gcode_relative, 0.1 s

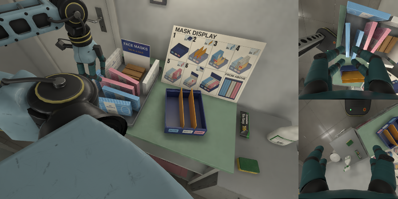R 440 -165 406, 0 0 -100, 0 100 0, 112, tips 19 -66 131, 19 66 131, -19 66 131, -19 -66 131. L 184 478 261, 0 0 -100, 75 66 0, 15, tips 19 16 131, 19 -16 131, -19 -16 131, -19 15 131. Base. Head 51 54. Camera 97 58 640, 36 45 -81, 78 -62 0

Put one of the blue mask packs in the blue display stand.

T2 G91 G1 X-0.2 Y0.4 Z-23.0 A0.0 B0.0 C0.0 S27.8
